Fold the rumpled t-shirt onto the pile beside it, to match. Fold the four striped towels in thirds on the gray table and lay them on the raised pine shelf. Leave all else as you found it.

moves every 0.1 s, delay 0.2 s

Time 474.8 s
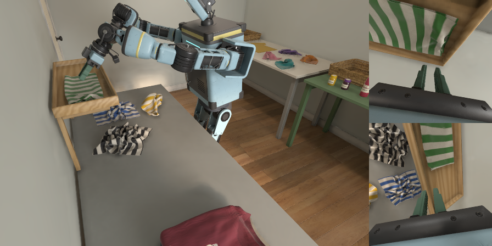C534 R390592559449582474427443463016e424580642 L395597461439575474543503410019e501578473

L503534492502498490500
L502530496501499492500
L502527499
L502523500
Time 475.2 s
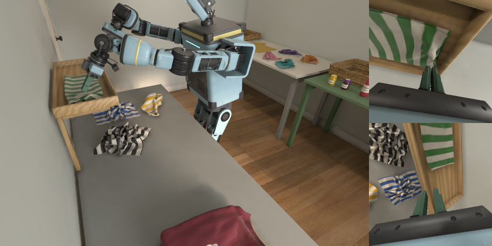C534 R390592559449582474427443463016e424580642 L396611457450583475545500411004e498583476

L502517500
L504511502501500500500
L506505504501500499500
L510501505501500498500
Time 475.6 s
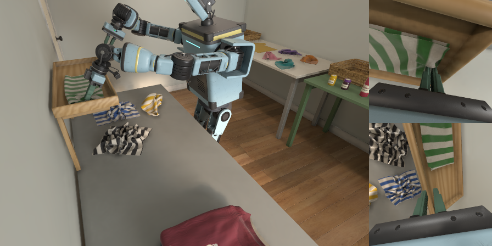C534 R390592559449582474427443463016e424580642 L397619458451584476545500411004e499588473

L514500506501499498497
L515500507
L516500508501500498506
L515500507e510496491
